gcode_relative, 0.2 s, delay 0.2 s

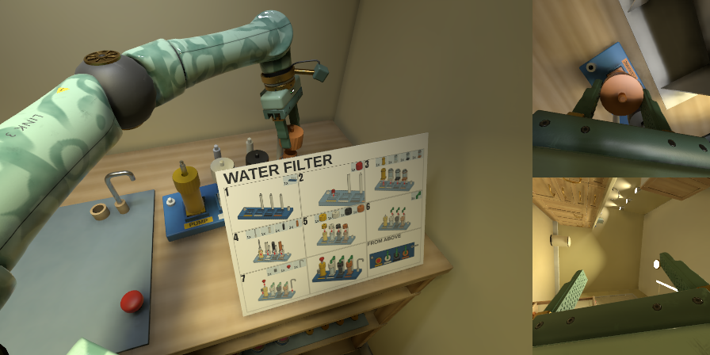R -191 -203 744, -79 54 29, 0 -47 88, 110. L 617 135 1064, -2 -26 -96, -100 10 0, 55. Base. Camera 127 27 1424, 67 23 -71, 33 -94 0

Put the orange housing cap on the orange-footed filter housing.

T2 G91 G1 X-0.7 Y-0.3 Z-14.4 A0.0 B0.0 C0.0 S46.4
